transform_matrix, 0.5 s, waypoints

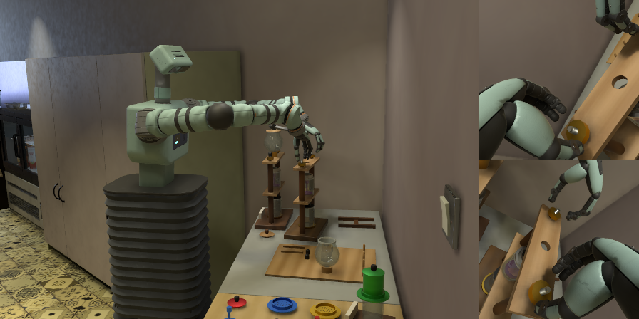R 581 -41 324, 0 0 -100, 50 86 0, 38, tips 12 13 105, 17 64 105, 4 64 105. L 607 125 323, 0 0 -100, -94 35 0, 38, tips 13 -14 105, 18 -64 105, 3 -64 105. Base. Camera 736 -1928 697, -20 96 -20, 98 20 -3
right matrix: -0.864 0.504 -0.001 0.581 0.504 0.864 -0.001 -0.041 0.000 -0.002 -1.000 0.324; gripper: 0.038; thumb: 0.012 0.013 0.105; index: 0.017 0.064 0.105; middle: 0.004 0.064 0.105
left matrix: -0.348 -0.938 -0.003 0.607 -0.938 0.348 -0.003 0.125 0.004 0.001 -1.000 0.323; gripper: 0.038; thumb: 0.013 -0.014 0.105; index: 0.018 -0.064 0.105; middle: 0.003 -0.064 0.105
base: 0.000 0.000 0.000

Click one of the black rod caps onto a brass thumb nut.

right matrix: -0.864 0.504 -0.001 0.581 0.504 0.864 -0.001 -0.044 0.000 -0.002 -1.000 0.338; middle: 0.003 0.064 0.105
left matrix: -0.350 -0.937 -0.002 0.606 -0.937 0.350 -0.002 0.126 0.003 0.001 -1.000 0.338; middle: 0.003 -0.063 0.105
